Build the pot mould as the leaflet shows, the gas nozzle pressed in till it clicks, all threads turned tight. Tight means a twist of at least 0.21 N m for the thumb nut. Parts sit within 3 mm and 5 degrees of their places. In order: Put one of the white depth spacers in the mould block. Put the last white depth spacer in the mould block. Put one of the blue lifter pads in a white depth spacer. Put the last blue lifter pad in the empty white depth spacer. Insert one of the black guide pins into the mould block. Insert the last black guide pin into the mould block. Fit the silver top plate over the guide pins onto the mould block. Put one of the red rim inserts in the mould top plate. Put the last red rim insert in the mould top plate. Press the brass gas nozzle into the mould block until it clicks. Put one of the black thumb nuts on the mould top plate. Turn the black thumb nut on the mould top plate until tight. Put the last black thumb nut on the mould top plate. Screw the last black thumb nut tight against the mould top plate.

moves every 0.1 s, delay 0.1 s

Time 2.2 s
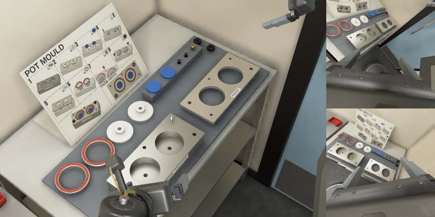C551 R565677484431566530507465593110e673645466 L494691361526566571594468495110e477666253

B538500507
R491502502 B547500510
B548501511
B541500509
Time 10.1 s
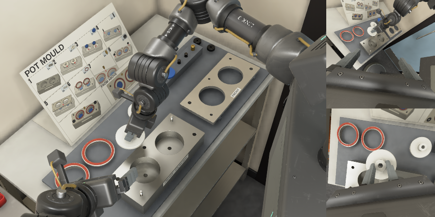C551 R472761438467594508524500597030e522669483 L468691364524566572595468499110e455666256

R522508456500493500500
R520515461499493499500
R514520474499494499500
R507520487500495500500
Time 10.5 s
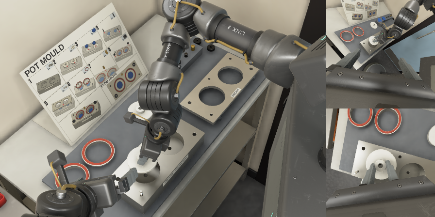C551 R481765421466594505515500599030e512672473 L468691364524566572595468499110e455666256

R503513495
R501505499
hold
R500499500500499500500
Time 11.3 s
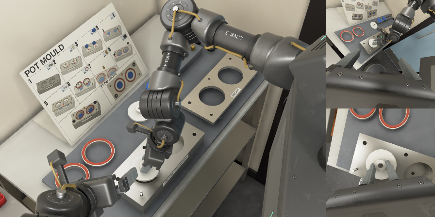C551 R482770419466594503511500599030e511677472 L468691364524566572595468499110e455666256

R500504501
R500506501
R500506501
R500505501
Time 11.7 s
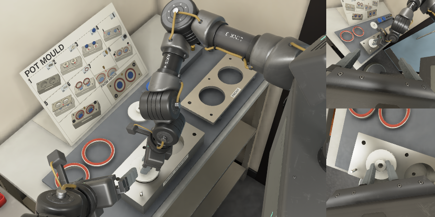C551 R482772419466594503511500599030e512679472 L468691364524566572595468499110e455666256

R500505500
R500505500
R500505500
R501505500
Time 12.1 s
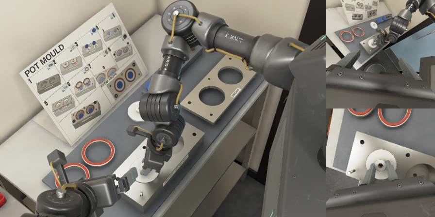C551 R482774419466594504511500599030e512681472 L468691364524566572595468499110e455666256

R501506500
R500506500
R500506500
R500505499
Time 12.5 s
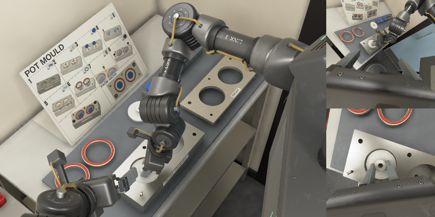C551 R482777419466594504511500599030e513683472 L468691364524566572595468499110e455666256

R500505500
R500505500
R500505500
R500505500
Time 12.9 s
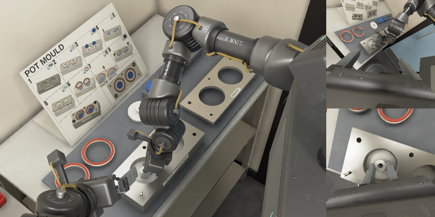C551 R482779419466594504511500599030e513685472 L468691364524566572595468499110e455666256

R501505500e500502498
R501504500e500501499
hold
hold
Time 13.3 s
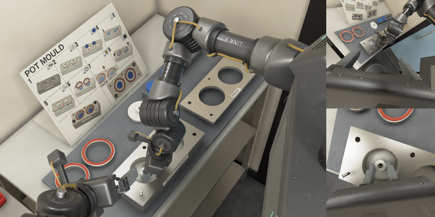C551 R482781419466594504511500599030e513686472 L468691364524566572595468499110e455666256

hold
R500500500
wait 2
R500500500
R500500500500500500512
hold
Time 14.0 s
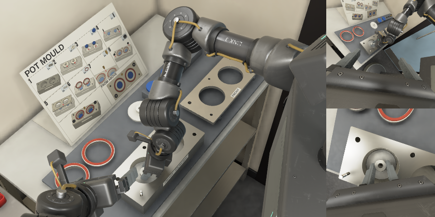C551 R482781419466594504511500599030e513686472 L468691364524566572595468499110e455666256

hold
hold
hold
R500493500
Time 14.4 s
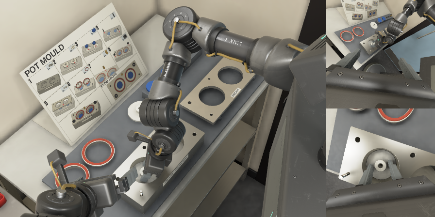C551 R482781419466594504511500599042e513686472 L468691364524566572595468499110e455666256

R501483500500501500500
R500472506500504500500
R500465515500509500503
R500468530500512500500
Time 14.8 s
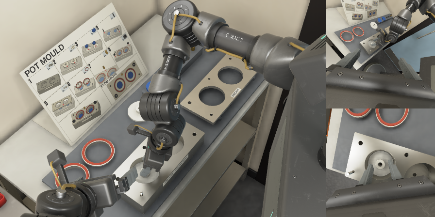C551 R482772421466594505515500599042e512681472 L468691364524566572595468499110e455666256

R500479543500511500500
R500489552500511499500e533485531
R500496553500510499500e535492527
R500499554500510500500e538496527
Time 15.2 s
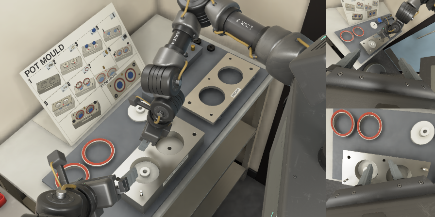C551 R482764439468594510532500595045e522672482 L468691364524566572595468499110e455666256

R500500553500510500500e537497525
R500500553501509500500e533497519
R499501553501509500503e530499516
R498506551500510500500e525502512
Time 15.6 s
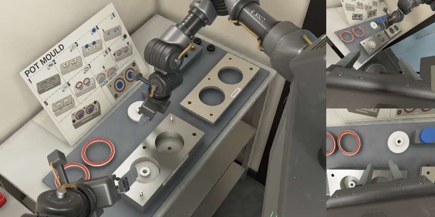C551 R482764462470594515544500590045e537670492 L468691364524566572595468499110e455666256

R498512550500511500500e520504510
R497517539500510500500
R495519524501508500500
R496516511501505500500
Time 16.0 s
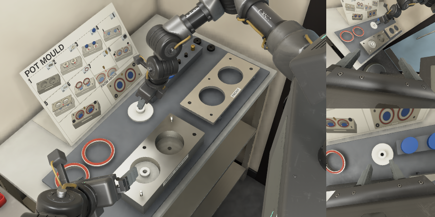C551 R481770481473594519557500582048e546672496 L468691365524566572595468499110e455666256

R498507503
R500501500500501501500
hold
hold
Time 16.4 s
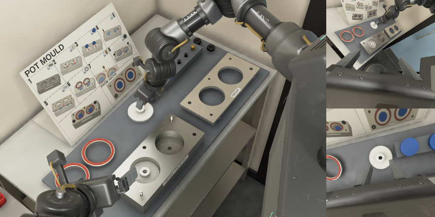C551 R481773483473594520560500580048e545674495 L468691364524566572595468499110e455666256

hold
R497509501
R494518503
R493522504
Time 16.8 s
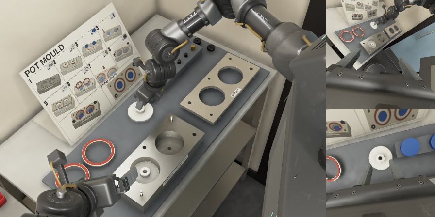C551 R480775483473594520560500580048e544675495 L468691364524566572595468499110e455666256

R493521504
R494520504
R495517503
R497510502
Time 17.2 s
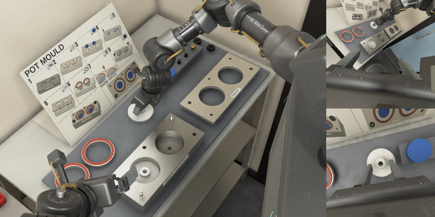C551 R477784485473594520560500580048e541681493 L468691364524566571595468499110e455666256

hold
hold
R500499500500500500460
R500500500500500500460
R500500500500500500460
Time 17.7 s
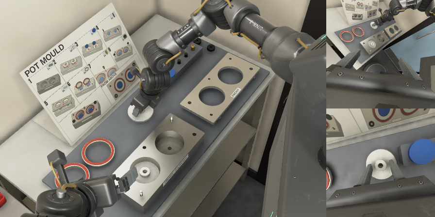C551 R477786485473594520560500580048e540682492 L468691364524566572595468499110e455666256

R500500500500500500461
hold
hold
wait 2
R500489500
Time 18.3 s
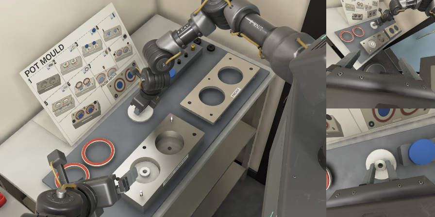C551 R477786486473594520560500580031e540682492 L468691364524566572595468499110e455666256

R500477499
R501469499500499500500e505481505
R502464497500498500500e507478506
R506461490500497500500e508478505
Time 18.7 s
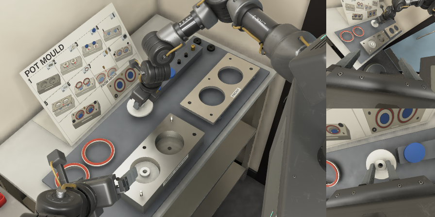C551 R477776485472594520559500580032e542678494 L468691364524566572595468499110e455666256

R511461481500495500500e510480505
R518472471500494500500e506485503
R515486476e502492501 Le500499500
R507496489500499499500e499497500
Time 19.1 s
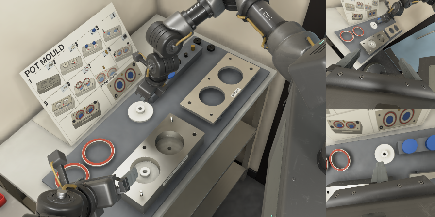C551 R482763476470594518554501584000e546669496 L468692364524566571595467498110e455667256

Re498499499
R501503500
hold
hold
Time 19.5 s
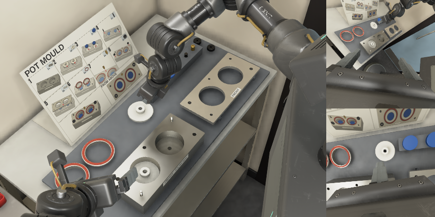C551 R483762475471594518553500584000e546669496 L468691364524566572595468499110e455665256

hold
R498510505500501500515
R495522511500503500538
R492531516500504500500
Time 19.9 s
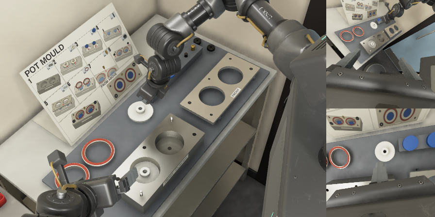C551 R482765476472594518555500584000e545669496 L468691364524566572595468499110e455665256

R491534518500505500540
R492533516500504500532
R493529512500502501500
R493524508501501501500
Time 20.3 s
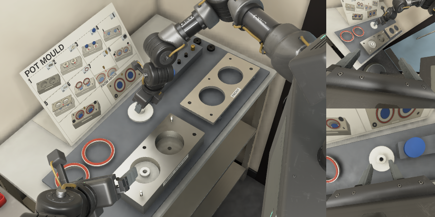C551 R479779483473594520559500580048e543677494 L468691364524566571595468499110e455665256

R494520505
R496511503
R500504501
hold
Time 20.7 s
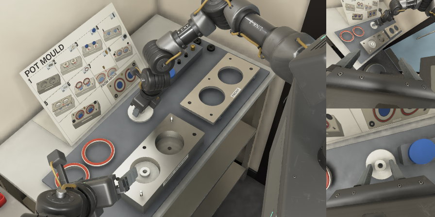C551 R476786485473594521560500580048e540682492 L468691364524566572595468499110e455665256

R500499499500500500460
R500500500500500500460
R500500500500500500460
R500500500500500500460
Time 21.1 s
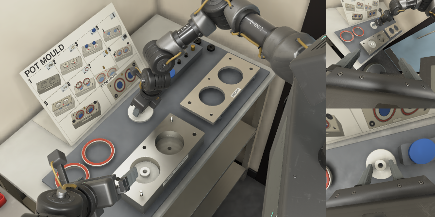C551 R477786485473594521560500580038e540682492 L468691364524566572595468499110e455665256

R500499500500500500468
hold
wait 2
R500489500
R500478500e503485504
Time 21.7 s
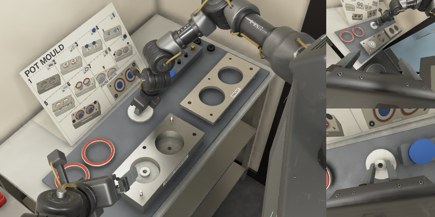C551 R477786485473594521560500580031e540682492 L468691364524566572595468499110e455665256

R501469500e504479505
R502465497500499500500
R506461489499496500500
R511461481499495500500
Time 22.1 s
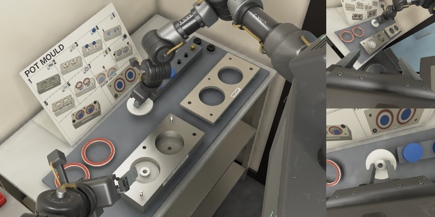C551 R477774485472594521559500580031e542675494 L468691364524566572595468499110e455665256

R518471471500495500500
R523482463500495500500
R525492458500495500500
R525498457500495499500
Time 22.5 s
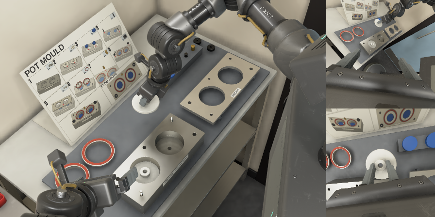C551 R484761473470594518553501585031e546669496 L468691364524566572595468498110e455665256

R525501457500496499500e481500492
R526503457500496499500e475501489
R525509459500496500500e472506487
R522516464500495500500
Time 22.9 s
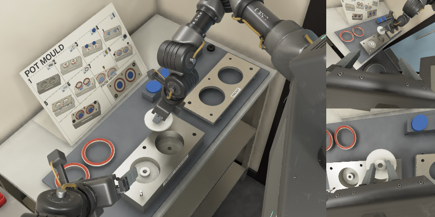C551 R494761455469594516548500588031e539669493 L468691364524566571595468499110e455665256

R514520475500496500500
R507520487499497499500
R503513496499498500500
hold
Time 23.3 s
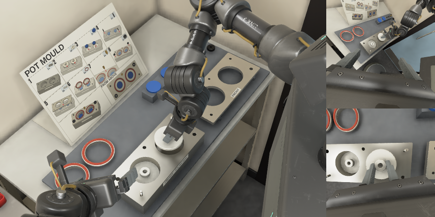C551 R501769444469594514542500591031e531676488 L468691364524566572595468499110e455665256

R501500500500500500500
hold
hold
hold
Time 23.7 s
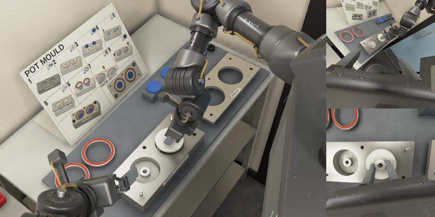C551 R501770444469594514542501591031e532677489 L468691364524566572595468499110e455665256

hold
R500501500
R500503500
R501505500
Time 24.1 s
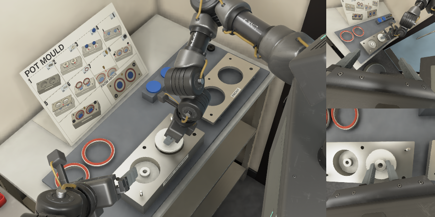C551 R501770444469594514542500591031e532677489 L468691364524566572595468499110e455665256

R500505500
R500505500
R500506500
R501506500
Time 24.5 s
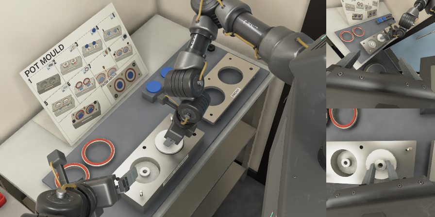C551 R501772443469594514542500591031e532679489 L468691364524566572595468499110e455665256

R501505500
R500505500
R500505500
R500505500
